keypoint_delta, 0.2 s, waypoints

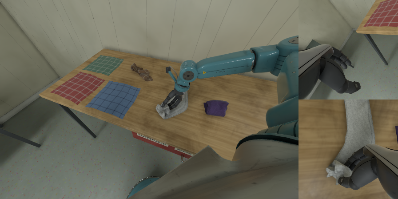R 90 464 343, -64 71 -30, 64 71 30, 28, tips 15 25 124, 21 68 126, 4 68 125. L -537 361 124, 0 100 0, 71 -1 -70, 50, tips 15 -14 124, 21 -79 125, 4 -79 125. Base. Head -28 50. Camera 1313, 0 77 64, 100 0 0

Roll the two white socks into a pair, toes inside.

R482489491514525507532522516t500495500i500504500m500505500 L500500500504500497497500503t500500500i500500500m500500500 B500500500 E499500
